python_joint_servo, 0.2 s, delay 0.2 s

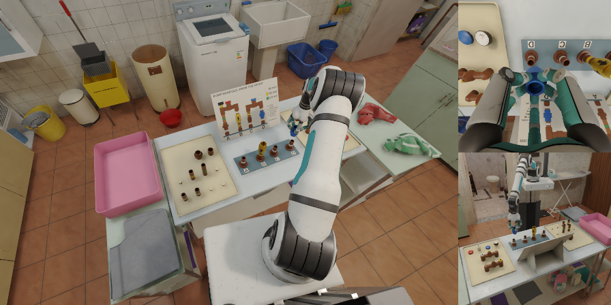R joints 29 56 73 0 51 -76, 630 -321 194, -1 1 -100, 68 73 0, 28, tips 0 -21 146, 21 -7 147, 13 18 146, -13 17 147, -20 -7 146. Torso joints 863. Base. Camera 14 170 978, 56 -12 -82, -20 -98 0
arm.servo_j([0.515, 0.986, 1.269, 0.003, 0.894, -1.333])
arm.gripper.move(0.028)
arm.move_thumb(0.000, -0.021, 0.146)
arm.move_index(0.021, -0.007, 0.147)
arm.move_middle(0.013, 0.018, 0.146)
arm.move_ring(-0.013, 0.017, 0.147)
arm.move_little(-0.020, -0.007, 0.146)
torso.move(0.863)
base.move(0.000, 0.000, 0.000)

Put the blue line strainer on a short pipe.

arm.servo_j([0.533, 1.058, 1.221, -0.001, 0.864, -1.348])
arm.gripper.move(0.013)
arm.move_thumb(0.000, -0.006, 0.138)
arm.move_index(-0.003, -0.001, 0.133)
arm.move_middle(-0.001, 0.002, 0.134)
arm.move_ring(0.002, -0.001, 0.133)
arm.move_little(0.000, -0.001, 0.134)
